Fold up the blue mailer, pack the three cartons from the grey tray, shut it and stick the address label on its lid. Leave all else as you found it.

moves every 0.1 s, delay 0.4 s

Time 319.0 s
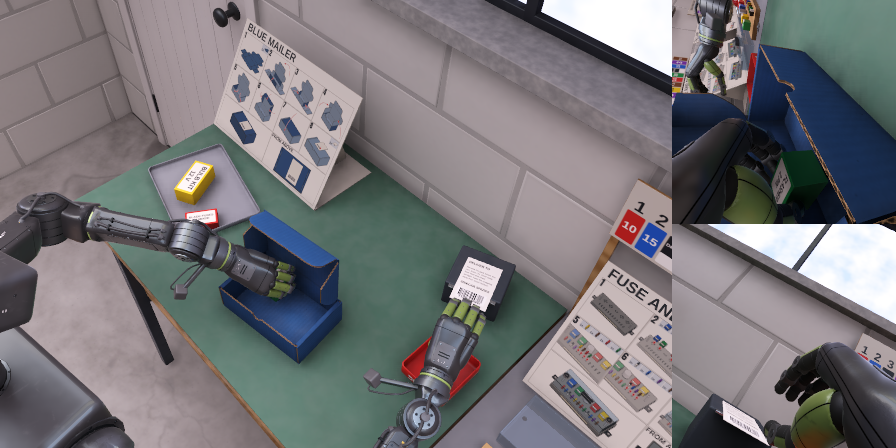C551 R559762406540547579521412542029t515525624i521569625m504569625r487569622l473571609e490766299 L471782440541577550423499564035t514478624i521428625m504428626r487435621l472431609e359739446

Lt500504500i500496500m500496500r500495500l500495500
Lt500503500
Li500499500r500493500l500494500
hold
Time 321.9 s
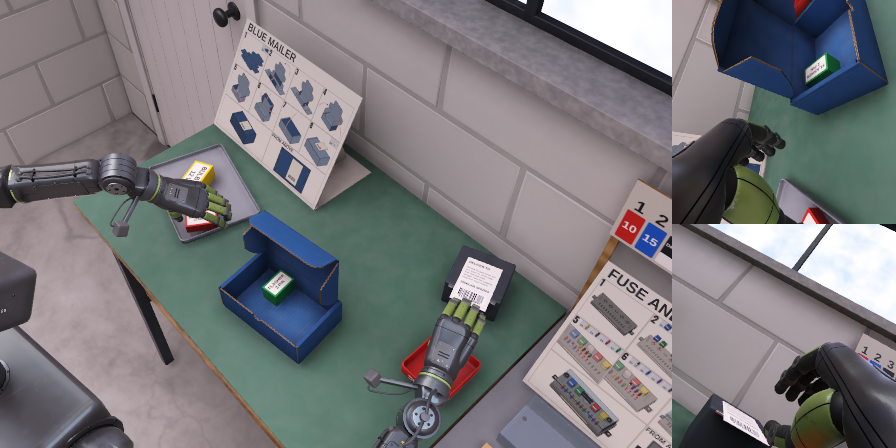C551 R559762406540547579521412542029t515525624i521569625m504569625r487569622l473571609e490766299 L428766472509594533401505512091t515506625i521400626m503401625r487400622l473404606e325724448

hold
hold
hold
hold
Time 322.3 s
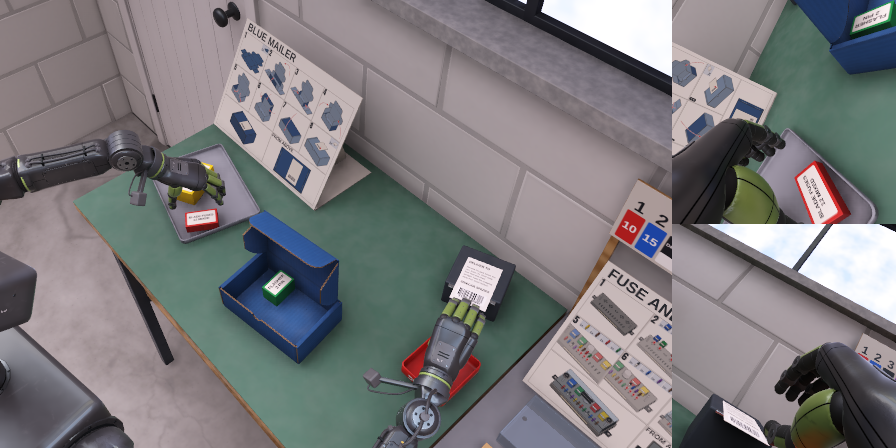C551 R559762406540547579521412542029t515525624i521569625m504569625r487569622l473571609e490766299 L423770486498598518401501484091t515506625i521400626m503401625r487400622l473404606e329724449

hold
hold
hold
hold
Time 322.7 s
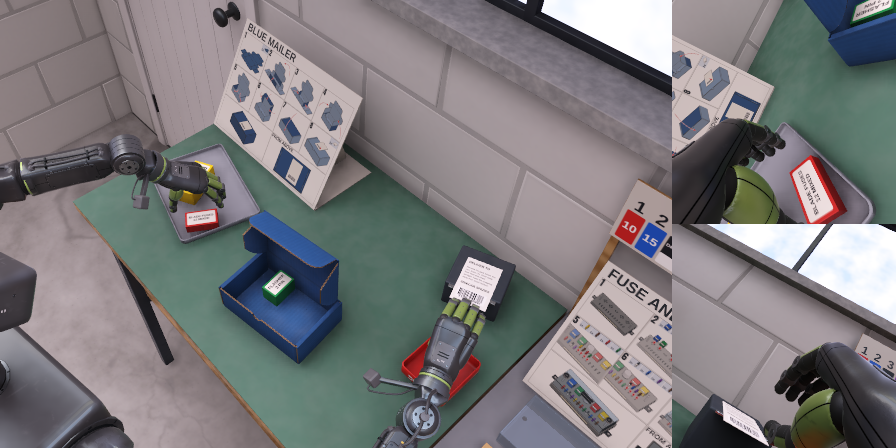C551 R559762406540547579521412542029t515525624i521569625m504569625r487569622l473571609e490766299 L422774487497598517402500482091t515506625i521400626m503401625r487400622l473404606e329724449

L499512500t500498500i500501500m501502500r500501500l499497499
L499525501t500493502i500503501m501503501
L499530501t500498500i500501500m500502500
L499525500t500494501i500503501m500502501r500501500
L499515499t500491501i500505501m500503500
Lt500504499i500498499m500499500
Lt500502500i500499500m500499500
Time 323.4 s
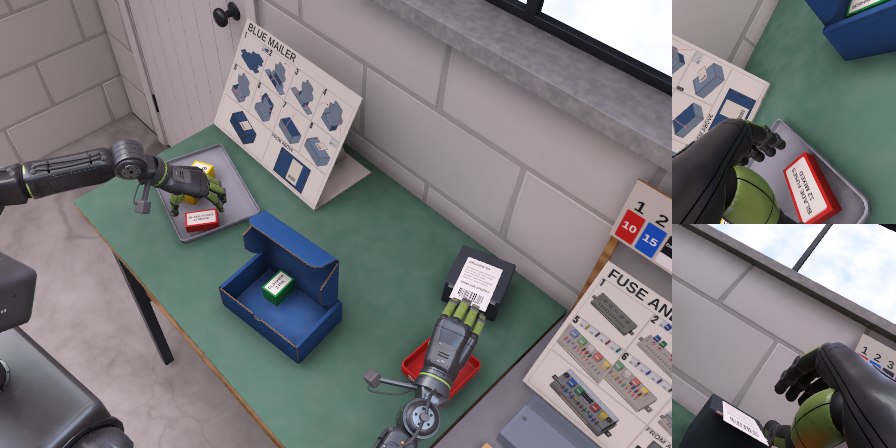C551 R559762406540547579521412542029t515525624i521569625m504569625r487569622l473571609e490766299 L422778488497598517402500482089t515505625i521401626m504401625r487400622l473403606e329727448

Lt500503498i500500499m500506500r500505500l500505502
Lt500493499i500510500m500512500r500511500l500510504
Li500509499r500511500
Lt500492499i500509499m500505499r500504500l500508502
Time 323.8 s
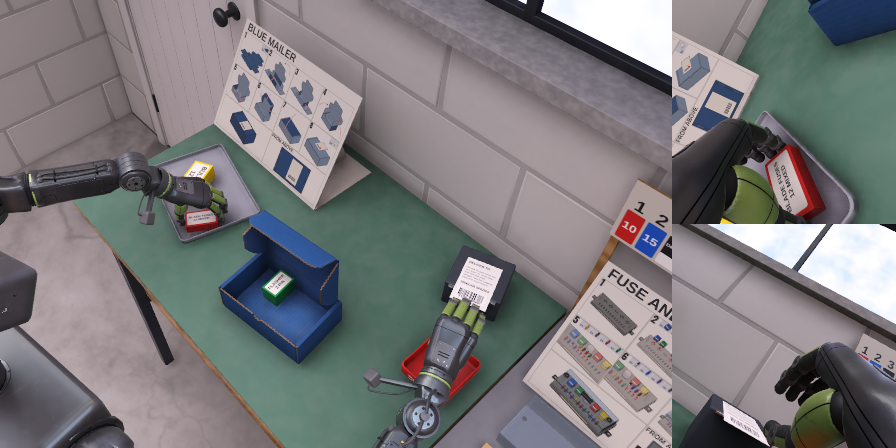C551 R559762406540547579521412542029t515525624i521569625m504569625r487569622l473571609e490766299 L422787488497598517402500482077t515497626i521405627m504405626r487401622l472401605e330730448

Lt500498501i500496500m500500499r500502500l500502500
Lt500493501i500497501m500501500
Lt500488501i500501501m500503500l500498500
Lt500489500
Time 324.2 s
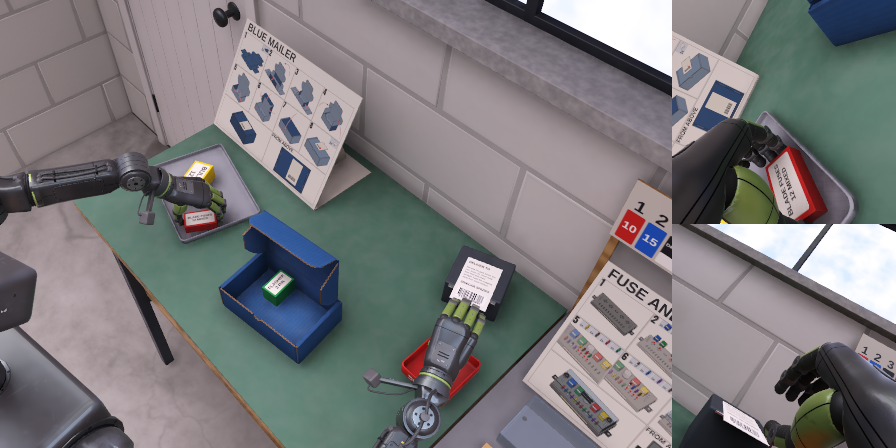C551 R559762406540547579521412542029t515525624i521569625m504569625r487569622l473571609e490766299 L422787488497598517402500482072t515498625i521410626m504411626r487411622l472409609e330729448

Li500504500m500505500
Li500504500m500506500r500502500l500502500
Lt499490500m500507500
Li500504500
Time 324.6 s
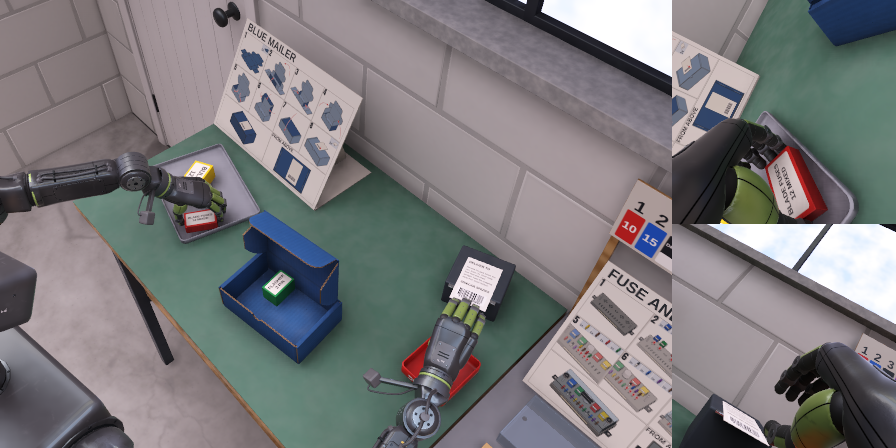C551 R559762406540547579521412542029t515525624i521569625m504569625r487569622l473571609e490766299 L422787488497598517402500482072t516496625i521408626m504410625r487411622l472411609e330729448

hold
L499496499
L499478499
L500459498
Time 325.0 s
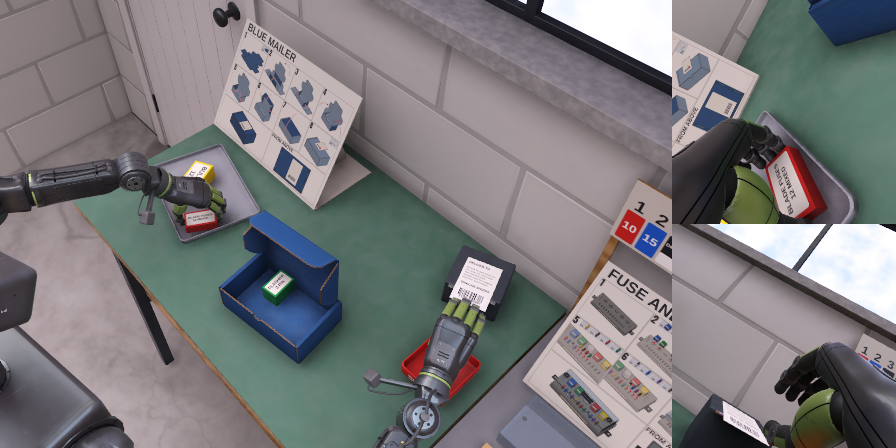C551 R559762406540547579521412542029t515525624i521569625m504569625r487569622l473571609e490766299 L422787488497598517402500482070t516496625i521410626m504411625r487412622l472413609e330729448

L502455491500504500500
L504463481500509500500
L507474469500515500500
L509484459500521500500e500494501
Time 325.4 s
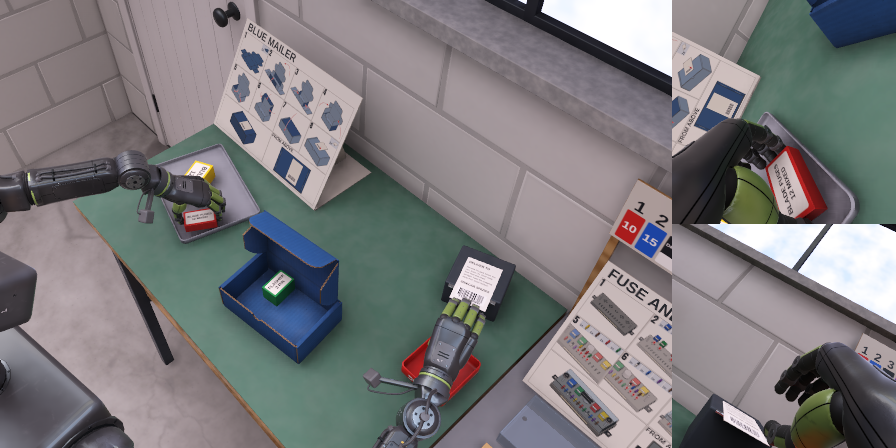C551 R559762406540547579521412542029t515525624i521569625m504569625r487569622l473571609e490766299 L422784488497598517402500482070t516496625i521410626m504411626r487412622l472413609e330728448

L511490452500524500500t498489500r501502500l500501500
L512492450500525500500
L512493450500525500500
L512493450500525500500
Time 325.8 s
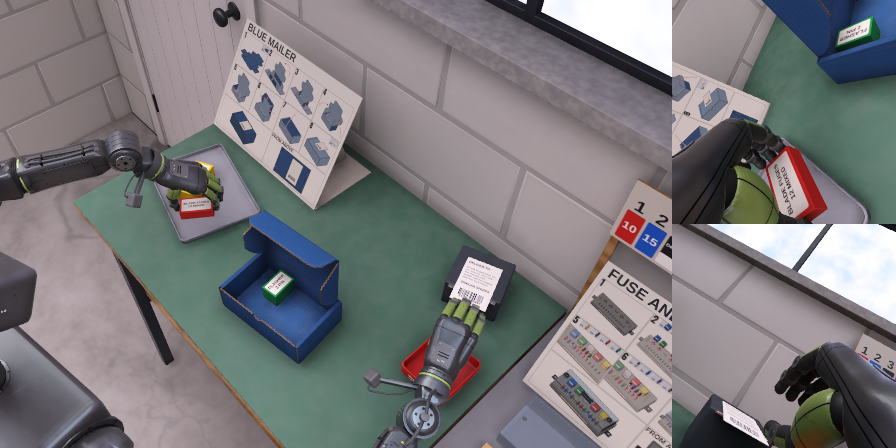C551 R559762406540547579521412542029t515525624i521569625m504569625r487569622l473571609e490766299 L424769483499598518400500491070t516496625i521410626m504411626r487412622l472413609e328723449

L513493451500524501500
L515494453499523500500
L520497457499518500500
L526500461500512500500e534502503
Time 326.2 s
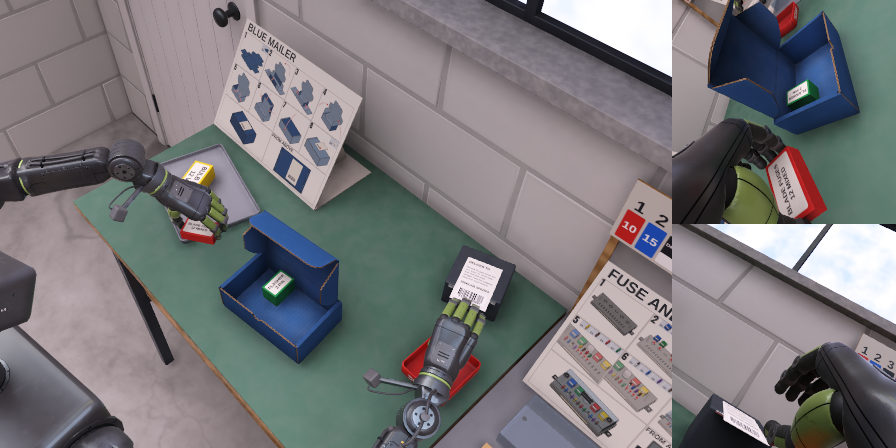C551 R559762406540547579521412542029t515525624i521569625m504569625r487569622l473571609e490766299 L430765460506598517405500531070t515496625i521410626m504411626r488412622l472414609e331723449

L533504465500506500500e540503501
L538507471e543506498
L543510481e545507495
L543511490e543506493
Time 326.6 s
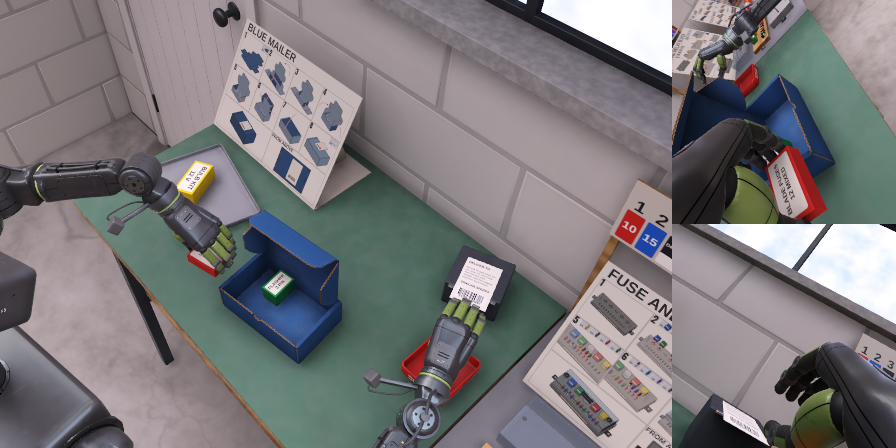C551 R559762406540547579521412542029t515525624i521569625m504569625r487569622l473571609e490766299 L438763440511598514420500560070t515496625i521410626m504411626r488412622l472414609e341725451

L527506496
hold
hold
L497499500
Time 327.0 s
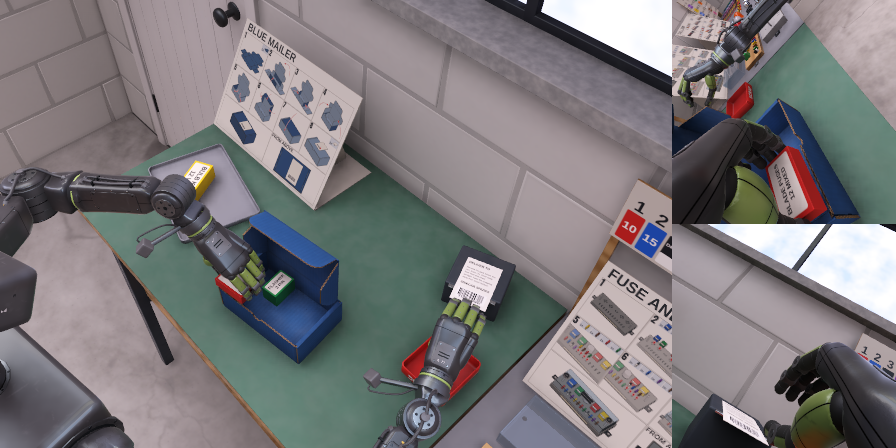C551 R559762406540547579521412542029t515525624i521569625m504569625r487569622l473571609e490766299 L455766428511598514424499564070t515496625i521410626m504411626r488412622l472414609e359727450

hold
Lt500489500m501506499r499502500
L500507500
L500522498
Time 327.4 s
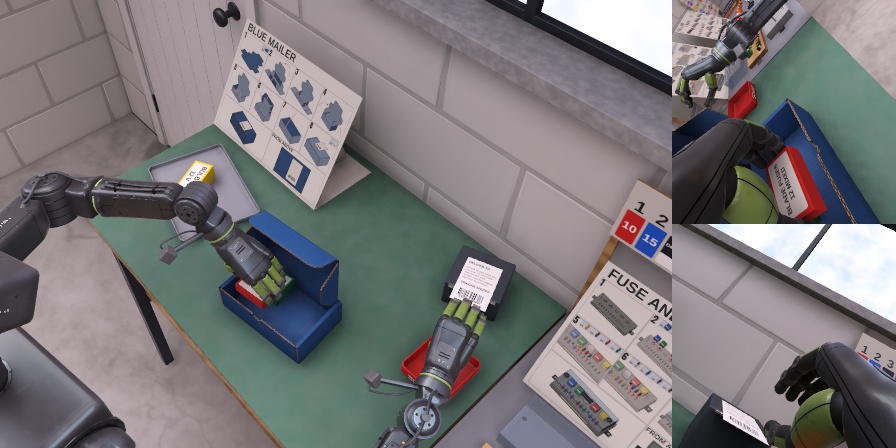C551 R559762406540547579521412542029t515525624i521569625m504569625r487569622l473571609e490766299 L462768427511598514423499564070t515496625i521410626m504411626r488412622l472414609e365727449

L500533498
L499536499
L499531500
L499522500
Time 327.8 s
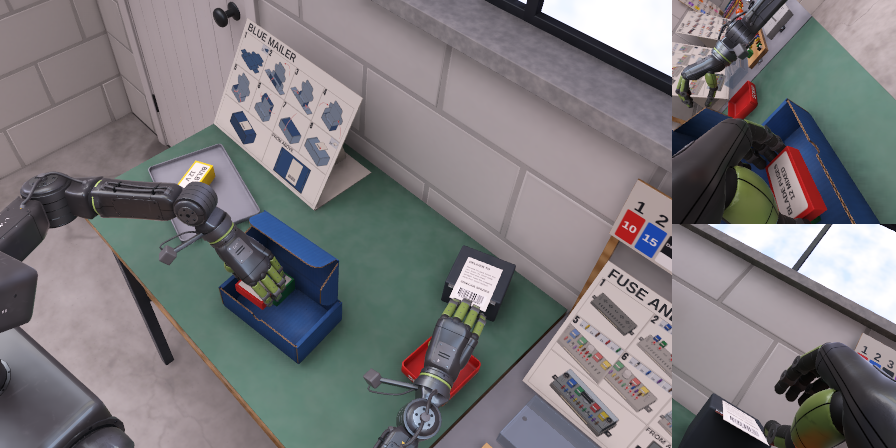C551 R559762406540547579521412542029t515525624i521569625m504569625r487569622l473571609e490766299 L462769427511598514423500564070t515496625i521410626m504411625r487412622l472414609e366728449

L499512500t500495500i500502500m500503500r500501500
Lt499500500i499500500m500501500r500500501
Lt500502500i500498500m500498500r500498500l500498500
Li500497500m500497500r500497500l500499500
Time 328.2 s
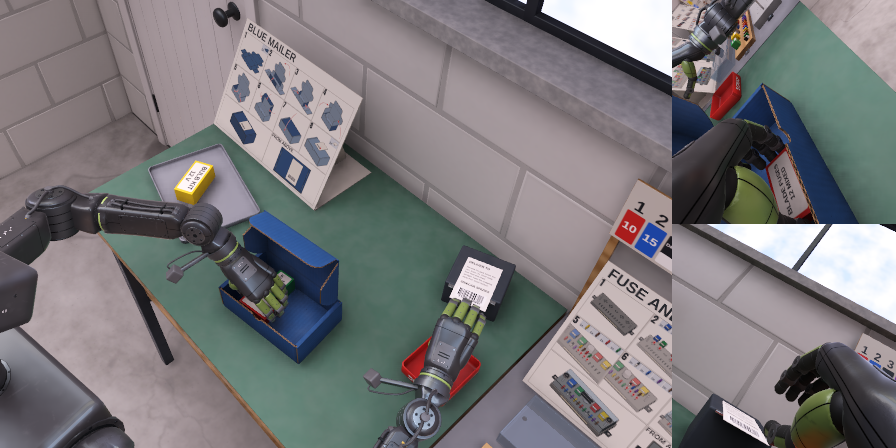C551 R559762406540547579521412542029t515525624i521569625m504569625r487569622l473571609e490766299 L462784426511598514423499564070t515496625i521410626m504411625r487412622l472414609e365736446

Lt500501500m500498500l500499500
Li501500500l500499500
Li500501500m500498500r500497500
Li500500499l501495499
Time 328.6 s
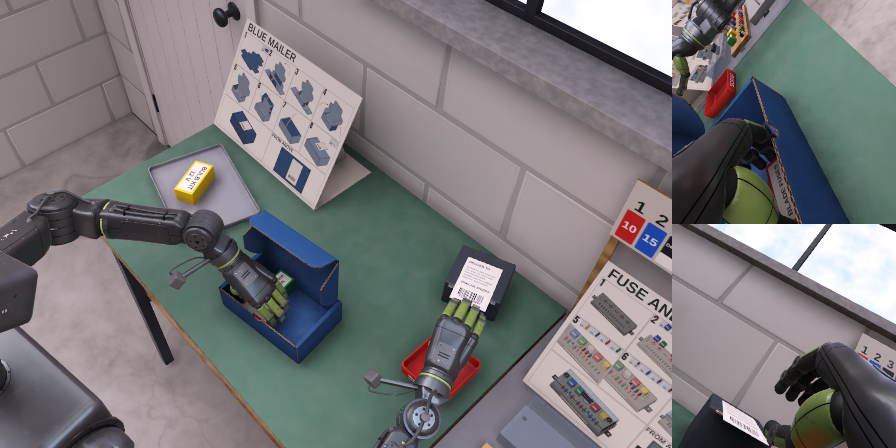C551 R559762406540547579521412542029t515525624i521569625m504569625r487569622l473571609e490766299 L462787426511598514423500564073t515498625i521410626m504410625r487411622l472413609e365737446

Lt500501500i500499500r501497500
Ll500495498
Li500499500
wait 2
L498499500l500501500
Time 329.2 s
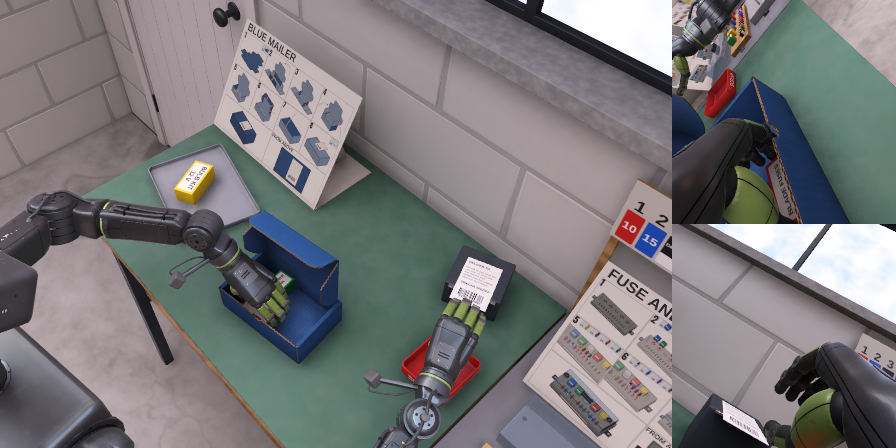C551 R559762406540547579521412542029t515525624i521569625m504569625r487569622l473571609e490766299 L462787426511598514423499564076t515499625i521408625m504407625r487407622l473408608e365737446

Ll500499500
Ll500499500
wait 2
L498487499
L498474499
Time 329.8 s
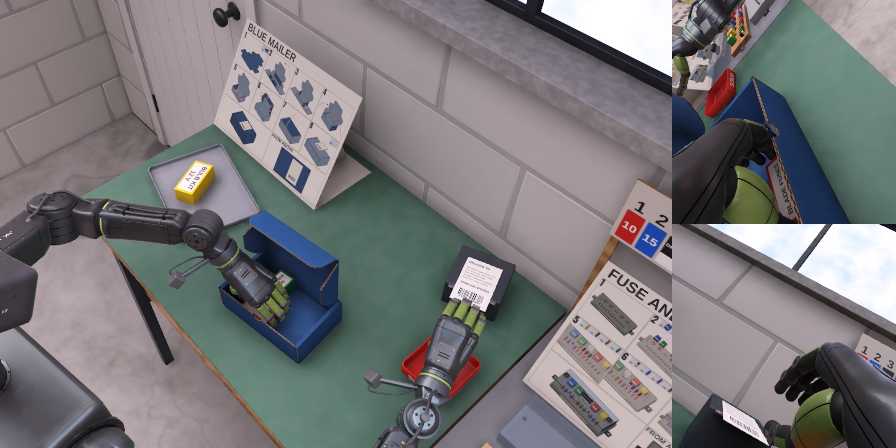C551 R559762406540547579521412542029t515525624i521569625m504569625r487569622l473571609e490766299 L462787426511598514423499564078t515500625i521407625m504407625r488406622l473406607e365737446

L498460500e502479507
L496455500
L484463501
L470477503
